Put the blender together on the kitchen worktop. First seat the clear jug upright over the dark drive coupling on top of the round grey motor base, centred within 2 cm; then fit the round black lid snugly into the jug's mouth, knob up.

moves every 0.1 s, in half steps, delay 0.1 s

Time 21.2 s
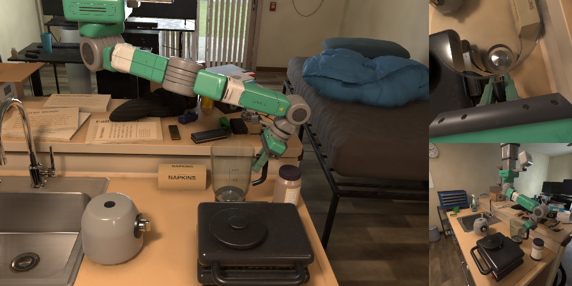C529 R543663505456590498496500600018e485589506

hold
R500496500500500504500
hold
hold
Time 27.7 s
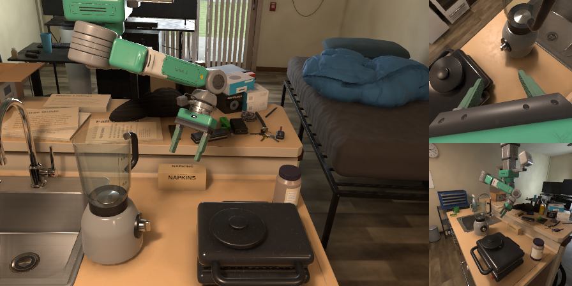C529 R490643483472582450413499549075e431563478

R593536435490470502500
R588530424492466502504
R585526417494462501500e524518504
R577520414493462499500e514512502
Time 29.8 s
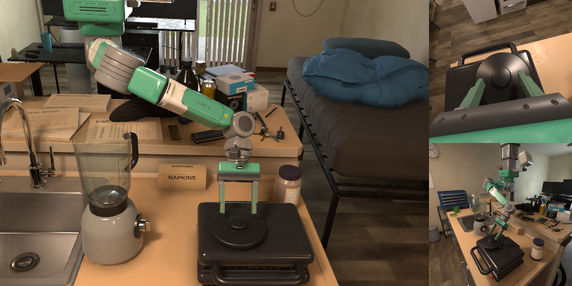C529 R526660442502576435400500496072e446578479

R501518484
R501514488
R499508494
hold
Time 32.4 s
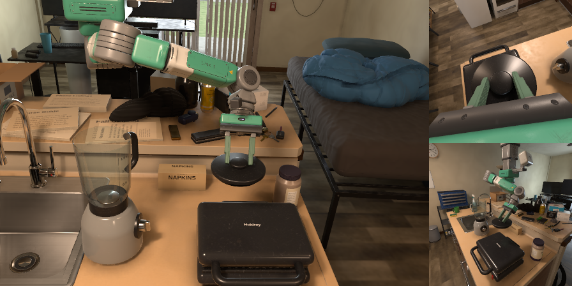C529 R524630463497576435400500505050e445561482

R427424543501510502500e446462498
R412432528501508502500e429480489
R402440512501508502500
R395446498
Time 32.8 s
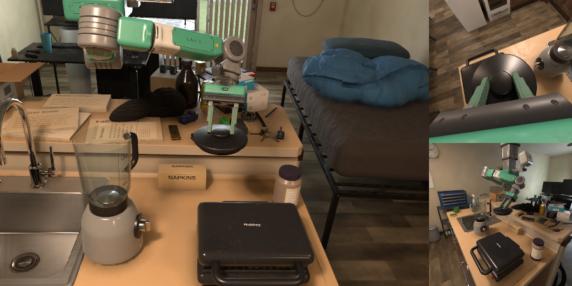C529 R507612472493576435401501512050e429552481

R391454489499506503500
R390464481e388474510
R389470474500504500500e380480516
R388474468500504500500e376496518
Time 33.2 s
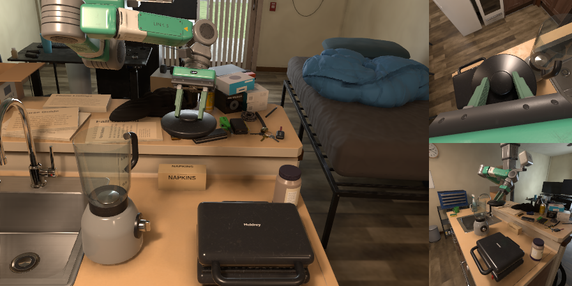C529 R488604470491576435401500514050e412548482

R388478464e376530509
R390482463e379542514
R390484458e380532531
R391486456e384524545
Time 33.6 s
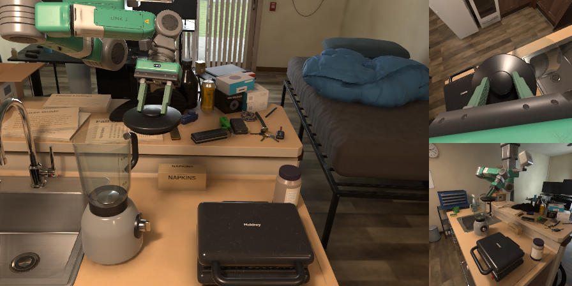C529 R465599463490576435401501516050e386552485

R394490457e394526552
R412506464e411530546
R432522472e435528537
R463526482
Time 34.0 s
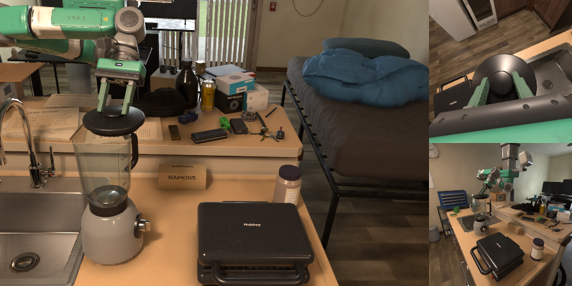C529 R442599454490576435401500516050e360559496

R485524492
R497514499
hold
R500500500
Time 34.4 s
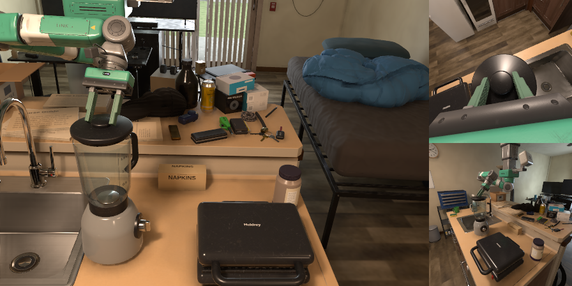C529 R439603453490576435401500516050e358561497

hold
hold
R499508498
R498516496
R499520498
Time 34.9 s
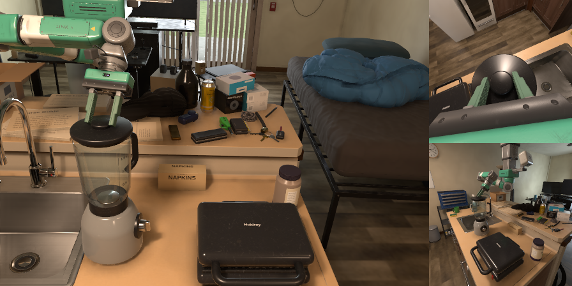C529 R439604452490576435401500516050e358562497

R500520500
R500520500
R500520500
R500524500
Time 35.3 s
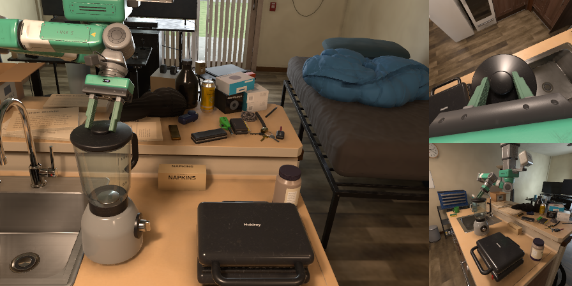C529 R438607452490575435401500516050e358564496

R500528500
hold
R501522502504500500500
hold
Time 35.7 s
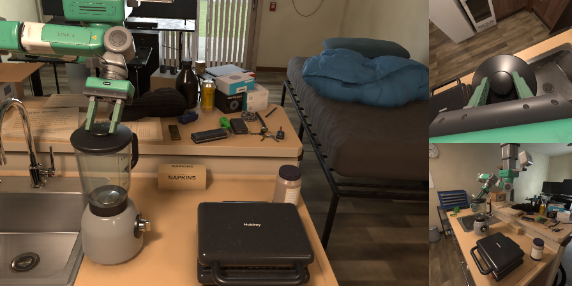C529 R438609452489574434401500517050e358564496

hold
R501514502
R501508502504498500518
hold
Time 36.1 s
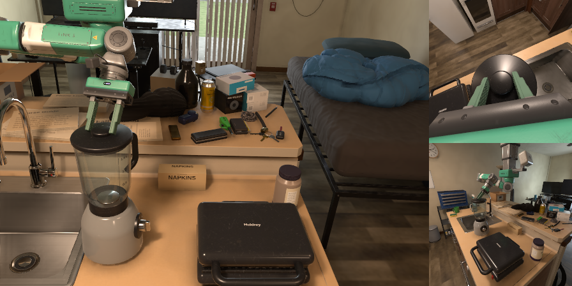C529 R438609452489575434401500517050e359564496

hold
R500504500
R500502500502500499505
R501488502
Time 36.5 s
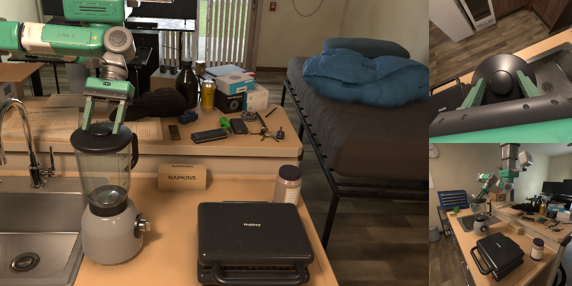C529 R438609452489575435401500517072e358564496

R501470506502500499505
R497448521e496470515
R493434541
R492430554
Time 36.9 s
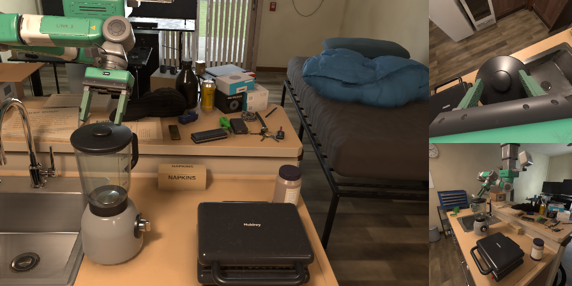C529 R438599457490576436401500517077e358559499

R493438556500500500503
R493454547
R495470533
R499484516
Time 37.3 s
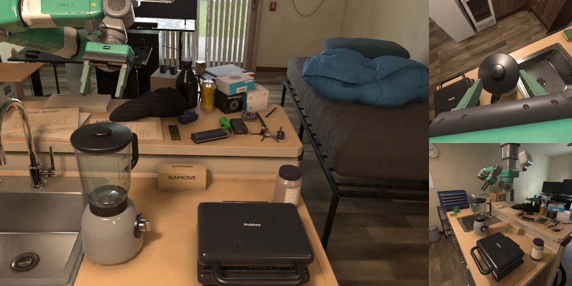C529 R437589466490576435401501516080e357555502

hold
R500500500
hold
hold
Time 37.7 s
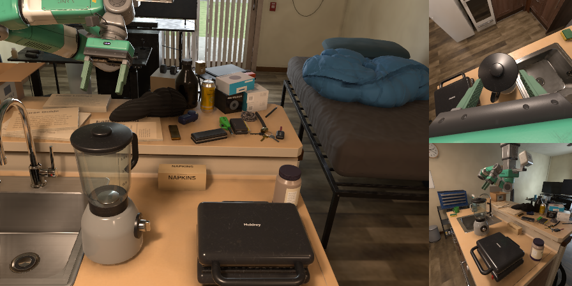C529 R437588467490576436401500517080e357554502

hold
hold
hold
hold
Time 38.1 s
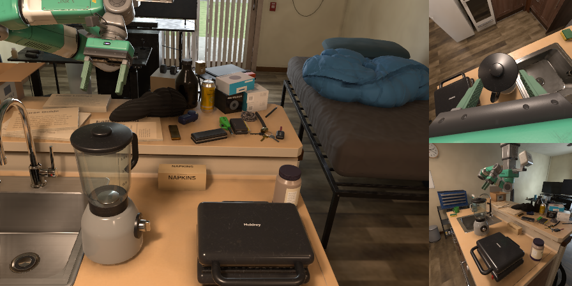C529 R437588467490576436401500517080e357554502

hold
hold
hold
hold
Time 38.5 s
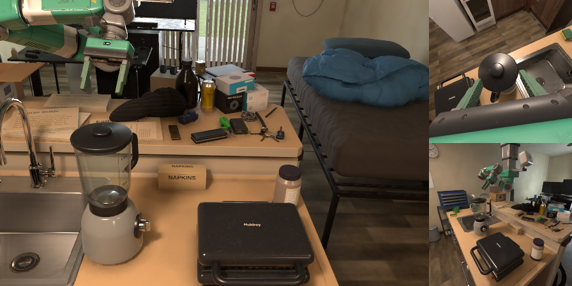C529 R437588467490576436401500517080e357554502

done
